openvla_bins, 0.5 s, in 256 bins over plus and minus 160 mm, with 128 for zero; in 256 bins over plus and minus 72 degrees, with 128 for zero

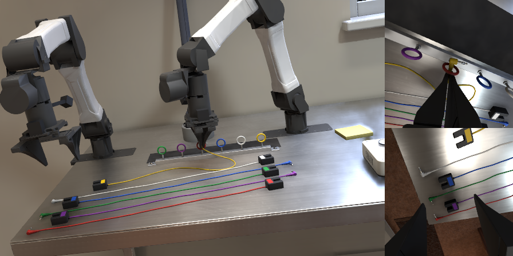R -303 70 1005, 19 95 26, 98 -18 -7, 75. L 25 44 1183, 13 96 24, 98 -16 13, 3. Camera 419, -15 -95 -28

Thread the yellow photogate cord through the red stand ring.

128 128 128 128 128 128 255 126 130 130 130 144 132 4
